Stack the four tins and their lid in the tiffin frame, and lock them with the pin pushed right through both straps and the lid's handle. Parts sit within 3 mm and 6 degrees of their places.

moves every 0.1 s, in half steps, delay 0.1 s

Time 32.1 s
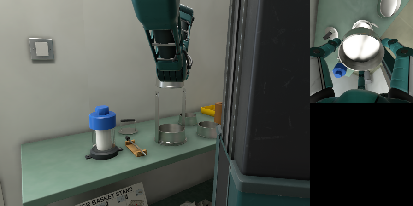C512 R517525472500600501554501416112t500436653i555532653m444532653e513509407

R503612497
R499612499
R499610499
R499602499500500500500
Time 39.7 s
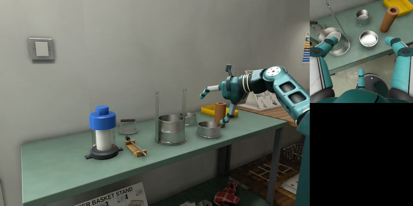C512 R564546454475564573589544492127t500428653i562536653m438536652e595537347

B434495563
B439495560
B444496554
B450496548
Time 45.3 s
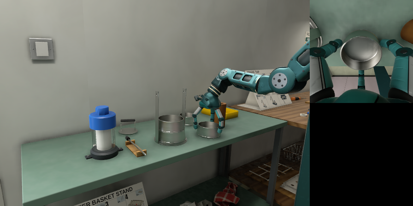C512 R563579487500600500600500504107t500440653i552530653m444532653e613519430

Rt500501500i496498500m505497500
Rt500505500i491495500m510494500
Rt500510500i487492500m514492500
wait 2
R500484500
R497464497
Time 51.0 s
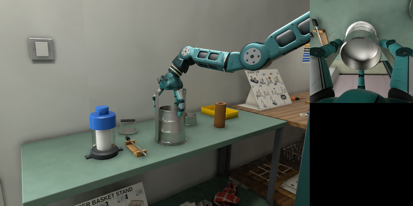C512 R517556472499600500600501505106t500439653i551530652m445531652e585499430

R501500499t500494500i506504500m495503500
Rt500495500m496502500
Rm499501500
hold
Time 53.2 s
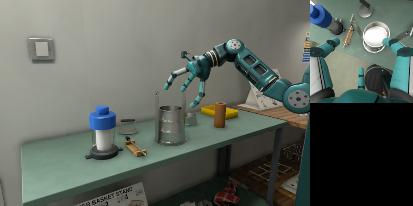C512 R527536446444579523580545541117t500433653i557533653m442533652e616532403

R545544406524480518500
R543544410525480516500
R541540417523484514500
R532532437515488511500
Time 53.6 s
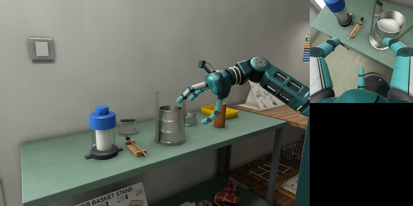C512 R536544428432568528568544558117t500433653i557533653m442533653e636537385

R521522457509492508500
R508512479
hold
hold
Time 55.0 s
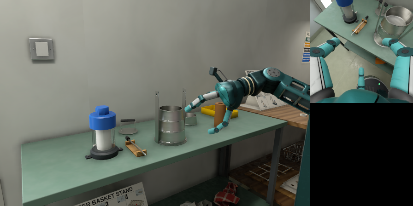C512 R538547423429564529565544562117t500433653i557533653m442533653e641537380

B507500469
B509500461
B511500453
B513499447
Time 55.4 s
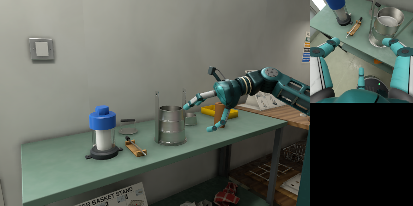C512 R539547429431564534570544557117t500433653i557533653m442533653e638537378

R500502500 B514499440
B515499435
B517499430
R500500503 B518499425
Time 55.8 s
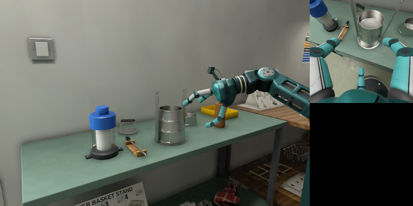C512 R542547445439564547579544542117t500433653i557533653m442533653e629537376

B519499421
B520498417
B521498415
B521498413
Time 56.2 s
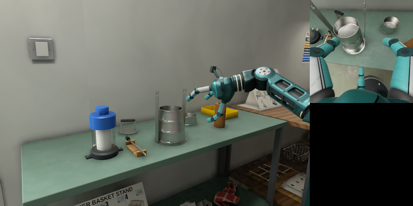C512 R549547460450564558586544526117t500433653i557533653m442533653e622537375

B521498413
B521498412
B521498412
B521498413
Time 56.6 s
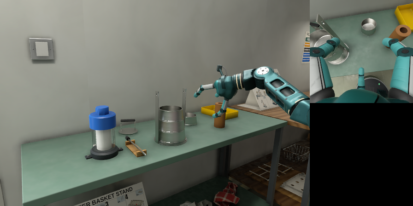C512 R562547477466564569590544504117t500433653i557533653m442533653e611537377

B520498414
B520498417
B519498421
B518498425
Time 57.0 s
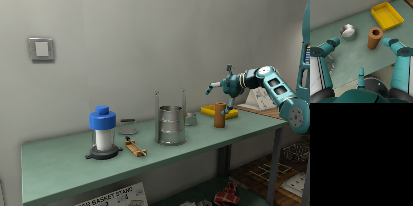C512 R578547490483564575588544482117t500433653i557533653m442533653e601537381

B517498429
B516498435
B514499441
B512499448
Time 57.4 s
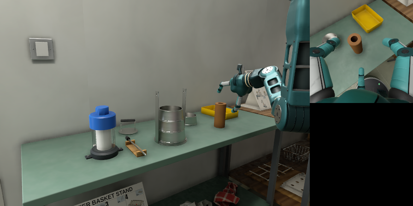C512 R594547498499564577582544464117t500433653i557533653m442533653e593537386

B511499453
B509499460
R499500499 B507499468
B506499475
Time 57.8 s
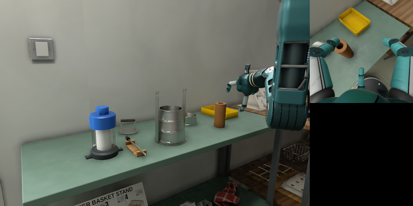C512 R605547501510564576577544453117t500433653i557533653m442533653e589537390

B504499483
R497498500 B502499491
hold
R500500500
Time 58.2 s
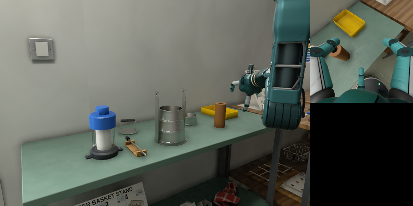C512 R608547502514564575574544449117t500433653i557533653m442533653e588537391

hold
hold
hold
B500500500
hold
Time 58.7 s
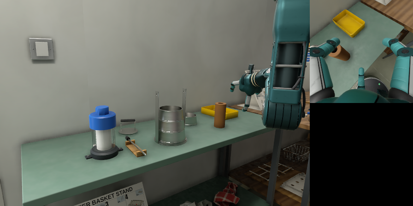C512 R608547502514564575574544449117t500433653i557533653m442533653e588537392

hold
R494482503496498498500
R485462508492494497500
R466446519483490496500
R446446532475486499500
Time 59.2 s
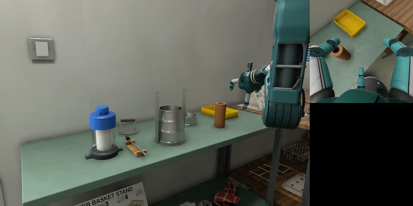C512 R607543502513566574575542449117t500433653i557533653m442533653e589537394

R425456545467486502500
R414472553464490505500
R403488557461492508500
R399500555461494508500
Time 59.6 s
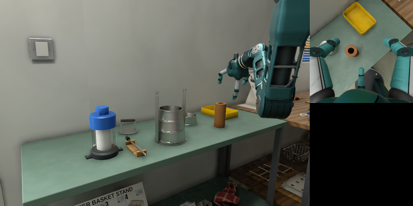C512 R593535510507580560579532448117t500433653i557533653m442533653e593535415

R398512551463494506500
R400520547464492505500
R400530544466490504500
R401538540464490502500
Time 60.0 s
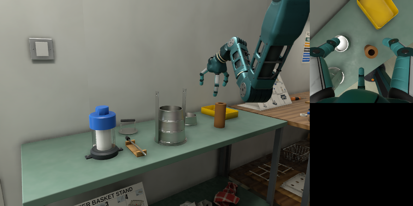C512 R570538522500594533581519445117t500433653i557533653m442533653e586524441

R403550533466488501500
R408558526469486498500
R420570518473484497500
R436574512479486497500
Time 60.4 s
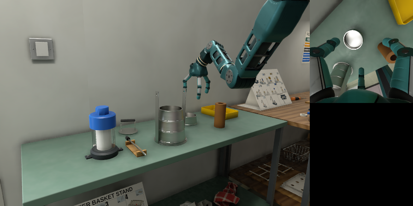C512 R553547527499599511585507448117t500433653i557533653m442533653e579516451

R460566506486490499500
R481550503
R497528503
hold
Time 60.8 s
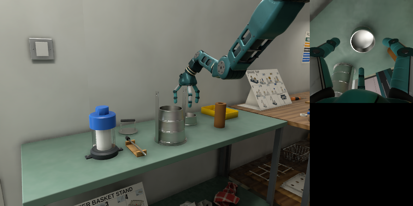C512 R543560529501600499589499454117t500433653i557533653m442533653e574510457

hold
hold
R504514502t500503500i498499500m502499500
R508530503t500506500i496498500m504498500
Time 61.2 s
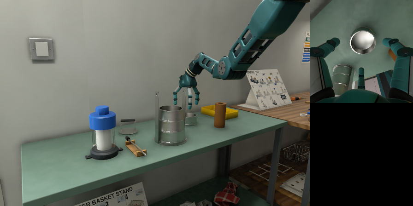C512 R543561529500600500589500454117t500433653i557533653m442533653e574510457

R508544503m504498500
R504548502t500500499i498499500m502499500
R503550500t500503500i494497500m506496500
R501550499t500501500i499499500m501499500
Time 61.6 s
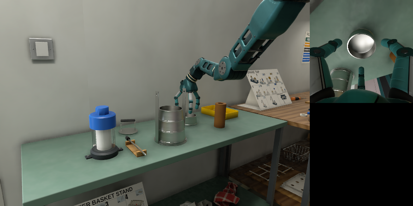C512 R544569529500600500589500454108t500438653i554531652m446531652e575510457

R500544500t500502500i495497500m505497500
R500534500t500499500i502501500m498501500
R499520501
hold
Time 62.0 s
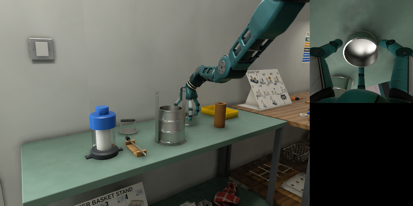C512 R545578529500600500589500454102t500439653i550529652m449529652e575509458

R500500500
Rt500504500i498499500m503499500
Rt500506500i496498500m504498500
Rm504498500
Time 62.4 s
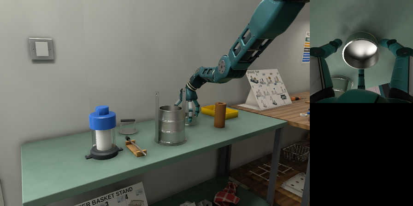C512 R545579529500600500589500454105t500439653i553530652m447530652e575509458

Ri496498500m504497500
Ri496498500m504497500
Rt500501500i496498500m504497500
Rt500502500i499500500m499500500
Rt500499500m501500500
Rt500503500i495497500m505497500
Rt500506499i490494499m511494499
Rt500509499i487492499m513492499
hold
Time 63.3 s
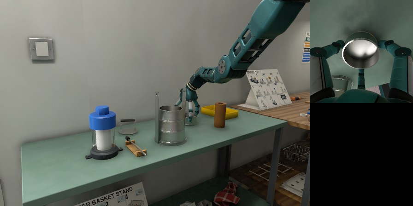C512 R545579529500600500589500454092t500445652i547527652m453527652e575509458

Rt500508500
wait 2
R500494500
R500482500e500480503
R500466500e500460503
R499450501e500448503
R501442499e500454500
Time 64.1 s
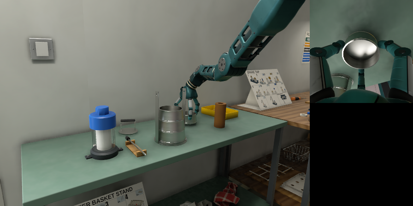C512 R545576529500600500589500454092t500445652i547527652m453527652e575505458

R501440499e501456499
R501446499e500454500
R499458499e500450503
R499476499e498458504
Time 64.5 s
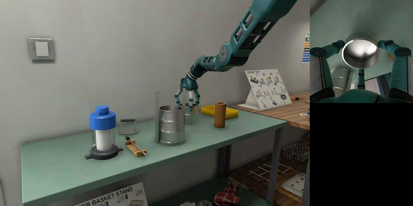C512 R545563529500600500589500454092t500445652i547527652m453527652e575493457

Re498480504
R500498500
hold
hold
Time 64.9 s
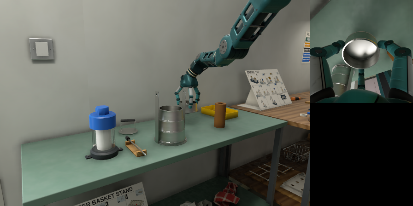C512 R545561529500600500589500454092t500445652i547527652m453527652e575491458

hold
R500484497500494500500
R497466494500488500500
R494450487500480500500
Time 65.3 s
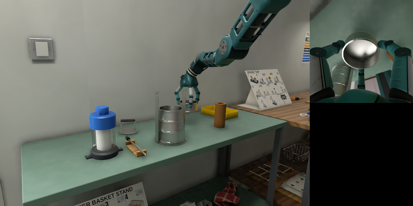C512 R545559529500600500590500456092t500445652i547527652m453527652e575491457

R489446475500472500500
R482454459500466500500
R476464443497464500500
R471472432497464500500
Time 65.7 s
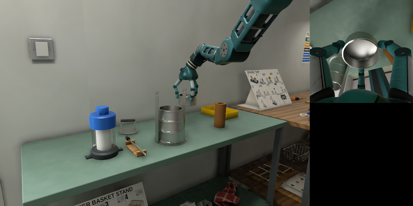C512 R542550525500600501596501472092t500445652i547527652m453527652e575494455

R470476433499468499500
R473484443500476500500
R482488459499486501500
R491494478
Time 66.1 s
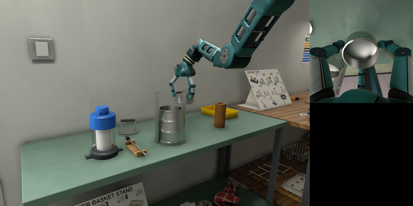C512 R537545512500600501600500494092t500445652i547527652m453527652e573499448

hold
hold
hold
hold
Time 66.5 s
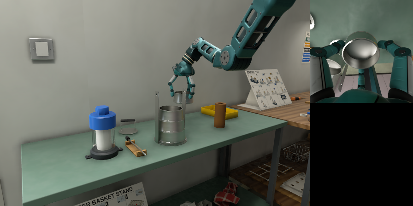C512 R535545509500600500600500496092t500445652i547527652m453527652e573500447

R495488488
R489474475
R478454458500498500500
R472440445500496500500
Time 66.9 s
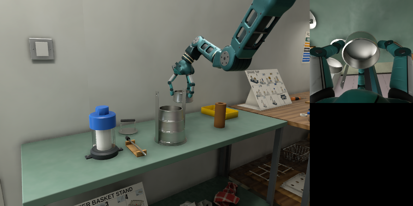C512 R534541506499600500600501496092t500445652i547527652m453527652e572502444

R467430436
R464432430499498499500
R463440426499498499500
R460452420
